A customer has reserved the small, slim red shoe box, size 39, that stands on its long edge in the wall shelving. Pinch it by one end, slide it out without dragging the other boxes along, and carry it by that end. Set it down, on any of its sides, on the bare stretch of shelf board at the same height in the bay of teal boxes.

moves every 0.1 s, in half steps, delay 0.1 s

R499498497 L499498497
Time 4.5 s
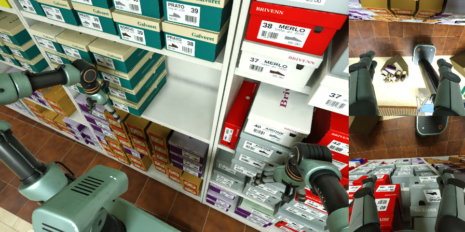C551 R577679309500600500411500546126t500425646i512574647m488574647e559592237 L417673392500600500589500454126t500575645i512426647m488426647e370590332

R484490507507502503500
R463476522521506506500
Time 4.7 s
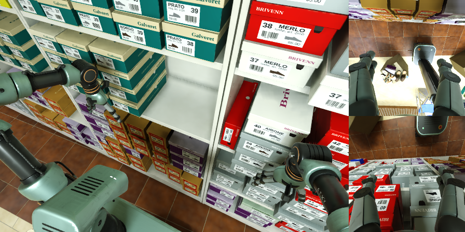C551 R576679310499600502411498546126t500425646i512574647m488574647e559592236 L417673392500600500589500454126t500575645i512426647m488426647e370590332

R449466531529508509500
R444462534530508510500
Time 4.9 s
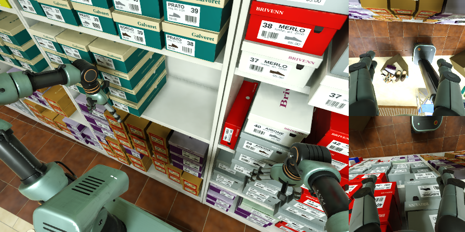C551 R571676314496599512413491548126t500425646i512574647m488574647e556591233 L417673392500600500589500454126t500575645i512426647m488426647e370590331

R446462532532508513500
R449462531532508513500
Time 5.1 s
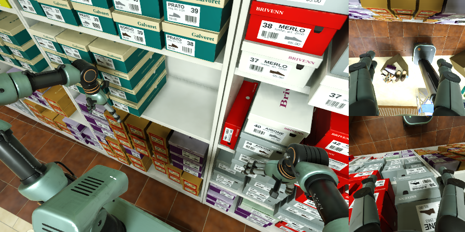C551 R565672318493597523415482549126t500425646i512574647m488574647e554590230 L417673392500600500589500454126t500575645i512426647m488426647e370590331

R452462528531508514500
R453460526529508514500
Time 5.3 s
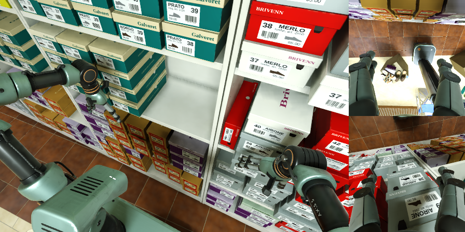C551 R562669320491595531417476549126t500425646i512574647m488574647e553590228 L417673392500600500589500454126t500575645i512426647m488426647e370590332

R453456526530508516500
R453454526530508516500
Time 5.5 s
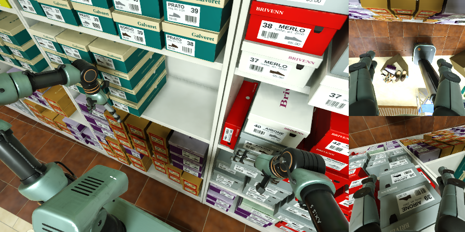C551 R555663324486589543420464549126t500425646i512574647m488574647e550590223 L417673392500600500589500454126t500575645i512426647m488426647e370590332

R458454524530508516500
R461454521528508516500
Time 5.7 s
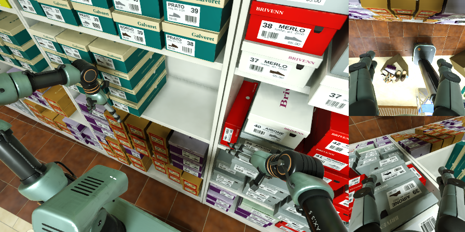C551 R551658328483583553424455547126t500425646i512574647m488574647e549591220 L417673392500600500589500454126t500575645i512426647m488426647e370590332

R464450520529508518500
R465450518529508518500
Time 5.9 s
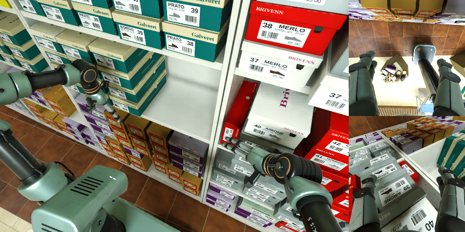C551 R547653330480576562429445544126t500425646i512574647m488574647e549592217 L417673392500600500589500454126t500575645i512426647m488426647e370590332

R468448515528508517500
R471446514528508517500
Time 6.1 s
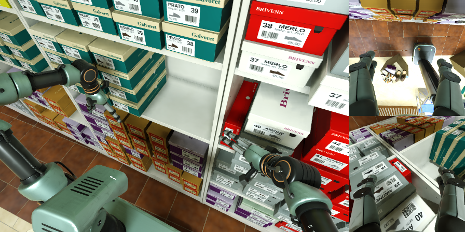C551 R544648332477568570434437540126t500425646i512574647m488574647e548593214 L417673392500600500589500454126t500575645i512426647m488426647e370590332

R473446513528508517500
R476446512529508520500
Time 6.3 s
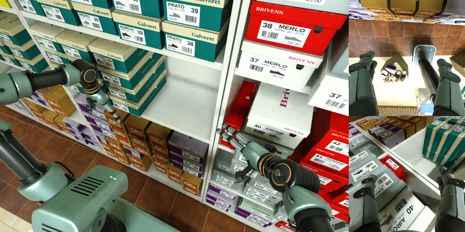C551 R541643334476561575438431537126t500425646i512574647m488574647e548594212 L417673392500600500589500454126t500575645i512426647m488426647e370590332

R480444507529508520500
R483444506527508519500
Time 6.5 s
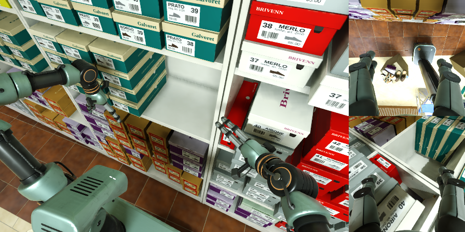C551 R538636336474549583445422530126t500425646i512574647m488574647e550598208 L417673392500600500589500454126t500575645i512426647m488426647e370590332

R486444503527508519500
R488442502527508519500
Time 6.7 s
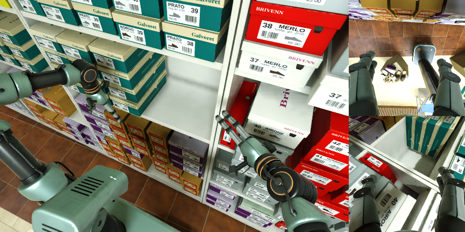C551 R537630336474539588452416524126t500425646i512574647m488574647e551600205 L417673392500600500589500454126t500575645i512426647m488426647e370590332

R492442499527508519500
R494442498527508519500
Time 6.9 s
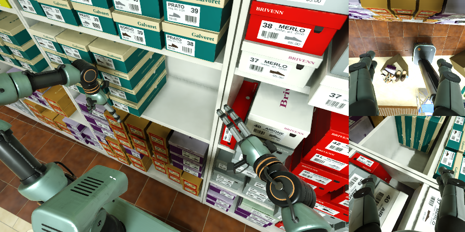C551 R536624337474529592459410517126t500425646i512574647m488574647e552603203 L417673392500600500589500454126t500575645i512426647m488426647e370590332

R498442495527508519500
R501442492524510520500
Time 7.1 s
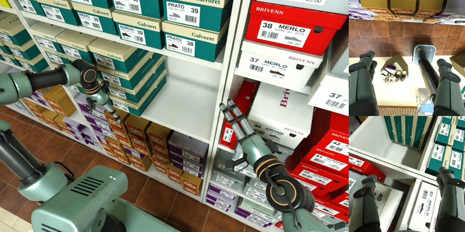C551 R536617336475518595465407509126t500425646i512574647m488574647e554607201 L417673392500600500589500454126t500575645i512426647m488426647e370590332

R506444491523510522500
R506444490525510523500
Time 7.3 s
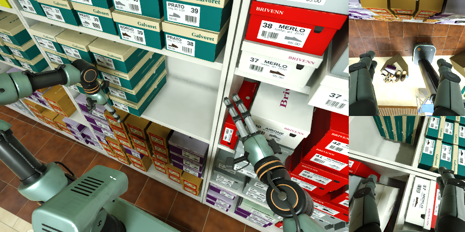C551 R537611336478509597473404502126t500425646i512574647m488574647e556610200 L417673392500600500589500454126t500575645i512426647m488426647e370590332

R510446487524508520500
R512454485520508519500e532542495
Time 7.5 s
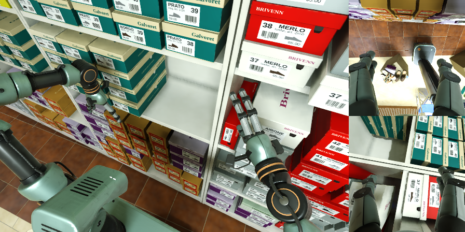C551 R538606335481498598481402495126t500425646i512574647m488574647e559614199 L417673392500600500589500454126t500575645i512426647m488426647e370590332

R517458485520508521500e537546500
R520456482521510523500e544558503
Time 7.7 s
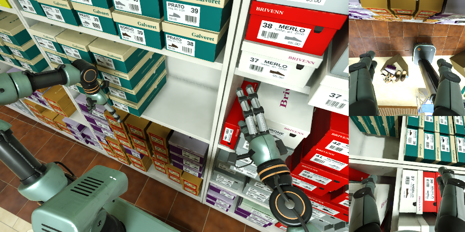C551 R540601334484491598487401489126t500425646i512574647m488574647e562618199 L417673392500600500589500454126t500575645i512426647m488426647e370590332

R523452479523510524500e546562508
R526456478521510523500e548564515
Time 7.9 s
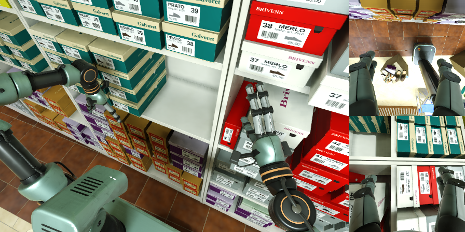C551 R542596332489482598495402481126t500425646i512574647m488574647e567624199 L417673392500600500589500454126t500575645i512426647m488426647e370590332

R529458477520508525500e551572523
R530460478519508527500e558582538
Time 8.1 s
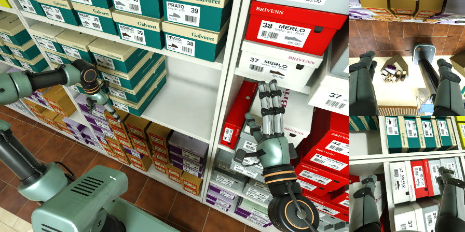C551 R545592330494474596503403474126t500425646i512574647m488574647e572631201 L417673392500600500589500454126t500575645i512426647m488426647e370590332

R532462478519508527500e564592556
R533466481519506529500e564596573
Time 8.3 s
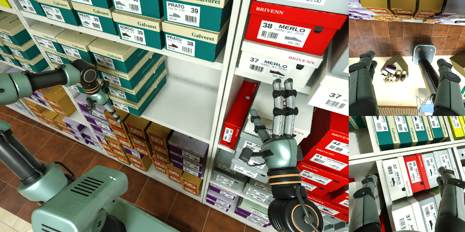C551 R549588327499467594512406467126t500425646i512574647m488574647e578640206 L417672392500600500589500454126t500575645i512426647m488426647e370590332

R533470483517504528500e554588582
R525472486516504526500e550592606
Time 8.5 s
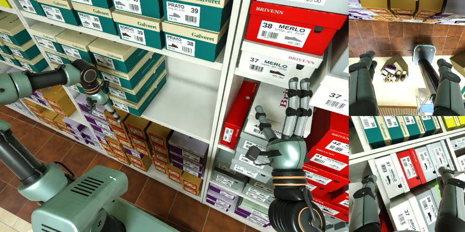C551 R553585326504462592522410462126t500425646i512574647m488574647e584650215 L417673392500600500589500454126t500575645i512426647m488426647e370590332

R514474491513502520500e543584620
R508472497512500518500e528574634
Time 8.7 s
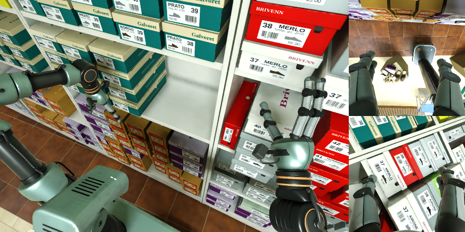C551 R555582325508458590528414458126t500425646i512574647m488574647e589659227 L417672392500600500589500454126t500575645i512426647m488426647e370590332

R504470500513500516500e515566650
R499468502514498514500
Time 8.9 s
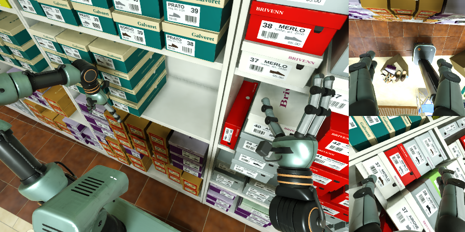C551 R556579325510455589533418454126t500425646i512574647m488574647e591665242 L417672392500600500589500454126t500575645i512426647m488426647e370590332

R492464503514498514500
R486460503513498516500
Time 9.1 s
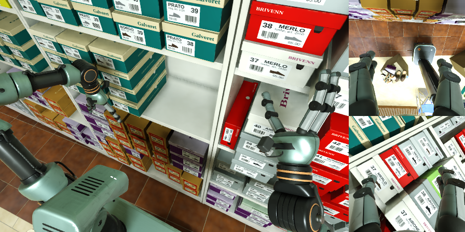C551 R556575326512451586538422450126t500425646i512574647m488574647e590669258 L417673392500600500589500454126t500575645i512426647m488426647e370590332

R479456504513498516500
R471454503511498515500
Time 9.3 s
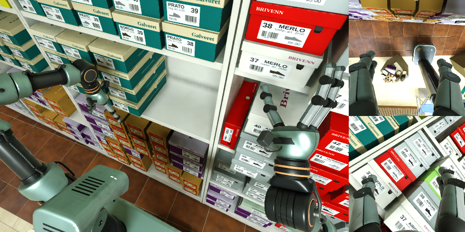C551 R554571326514448584543426448126t500425646i512574647m488574647e585670276 L417673392500600500589500454126t500575645i512426647m488426647e370590331

R466452499510496517500
R471466497507496514500
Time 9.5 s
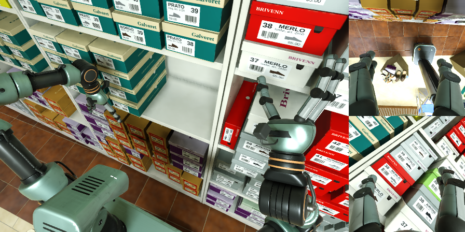C551 R551566327516446583548431446126t500425646i512574647m488574647e577666293 L417673392500600500589500454126t500575645i512426647m488426647e370590331

R486484497
hold
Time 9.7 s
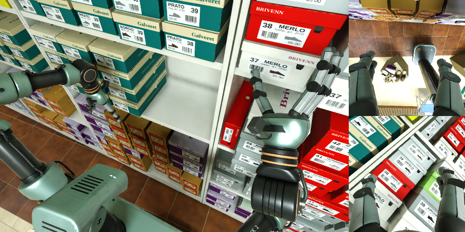C551 R548564327516445582550433445126t500425646i512574647m488574647e573665299 L416673392500600500589500454126t500575645i512426647m488426647e370590331

hold
hold
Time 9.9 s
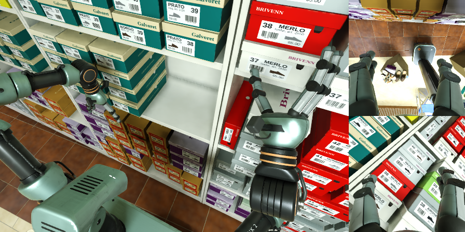C551 R549564327517445582550433445126t500425646i512574647m488574647e572665299 L417673392500600500589500454126t500575645i512426647m488426647e370590331

hold
hold
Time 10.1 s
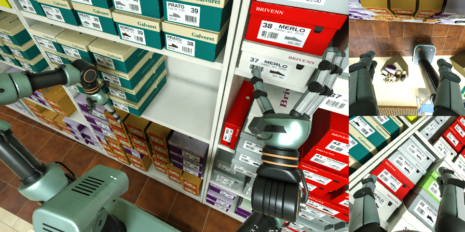C551 R549564327517445582550433445126t500425646i512574647m488574647e572665299 L417673392500600500589500454126t500575645i512426647m488426647e370590331

R497498497
R498498495
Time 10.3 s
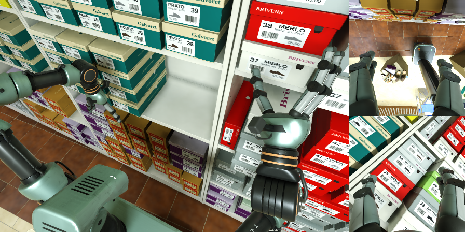C551 R549564327517445582550433445126t500425646i512574647m488574647e572665299 L417673392500600500589500454126t500575645i512426647m488426647e370590331

hold
hold
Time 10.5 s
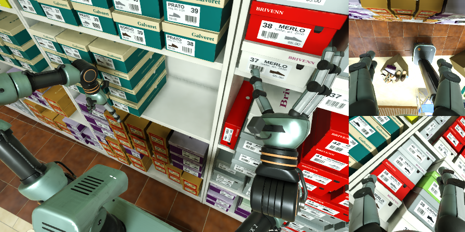C551 R549564327517445582550433445126t500425646i512574647m488574647e572665299 L417673392500600500589500454126t500575645i512426647m488426647e370590331

hold
L499500497
R500504496 L499504497
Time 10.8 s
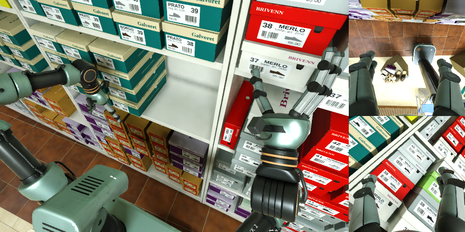C551 R549564327517445582550433445126t500425646i512574647m488574647e572665299 L417673392500600500589500454126t500575645i512426647m488426647e370590331

R500514496e499518502 L499512497e504514501
R500522496e496528505 L499522497e504526501
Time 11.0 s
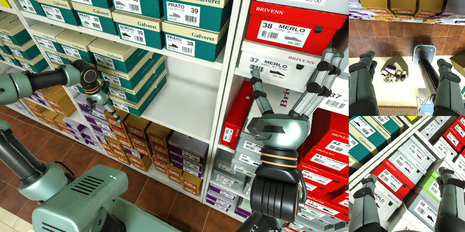C551 R549565327517445582550433445126t500425646i512574647m488574647e573666298 L417674392500600500589500454126t500575645i512426647m488426647e370591332

R499530497e495536507 L499532497e504536500
R499538497e497542501 L500538500e504540501
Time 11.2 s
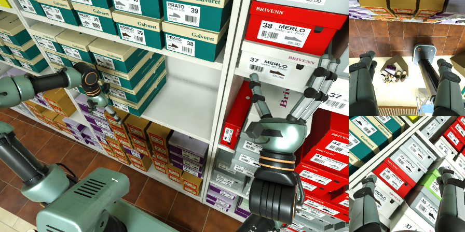C551 R549569327517445582550433445126t500425646i512574647m488574647e572669299 L417677392500600500589500454126t500575645i512426647m488426647e370595332

R499548497e501552498 L499548497e501546503
R501554496e503558493 L499552497e500546506
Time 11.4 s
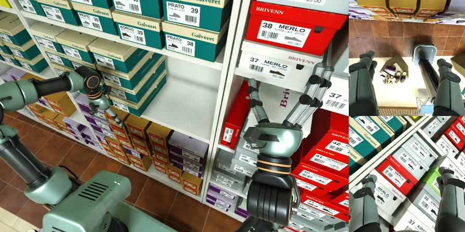C551 R549574327517445582550433445126t500425646i512574647m488574647e572675299 L417683392500600500589500454126t500575645i512426647m488426647e370600332

R500550496e502554494 L500550496e500546504
R500546496e501550498 L500546496e503544503
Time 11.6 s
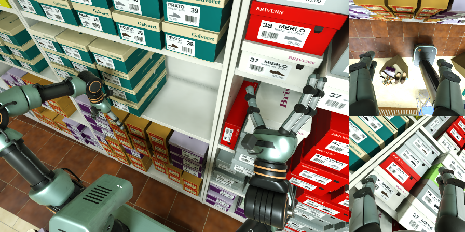C551 R549580327517445582550433445126t500425646i512574647m488574647e573680298 L417688392500600500589500454126t500575645i512426647m488426647e370605332

R499542497e499548502 L499542497e504544501
R499546497e500550500 L499546497e503544503
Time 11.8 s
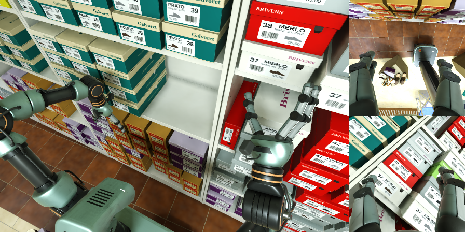C551 R549585327517445582550433445126t500425646i512574647m488574647e573685298 L417693392500600500589500454126t500575645i512426647m488426647e370610332

R499542497e497546501 L499542497e503542503
R500540496e499544502 L499540497e504542501
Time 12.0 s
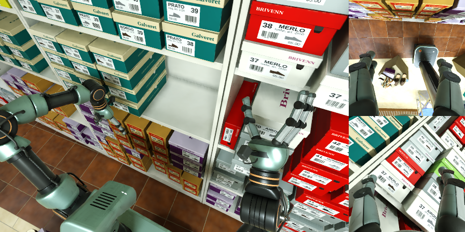C551 R549589327517445582550433445126t500425646i512574647m488574647e573690298 L417698392500600500589500454126t500575645i512426647m488426647e370614332

R500540496e499544504 L501540498e504542501
R500544496e499548502 L499544497e504544501
